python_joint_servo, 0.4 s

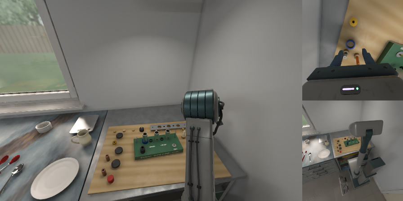R joints 8 31 -32 94 18 60 -70, 516 -270 992, 0 0 -100, -41 91 0, 60. Torso joints 500. Base. Camera 14 137 1539, 87 -13 -48, -14 -99 0
arm.servo_j([0.141, 0.546, -0.550, 1.638, 0.323, 1.048, -1.216])
arm.gripper.move(0.060)
torso.move(0.500)
base.move(0.000, 0.000, 0.000)

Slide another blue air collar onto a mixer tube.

arm.servo_j([0.175, 0.601, -0.528, 1.661, 0.353, 0.975, -1.237])
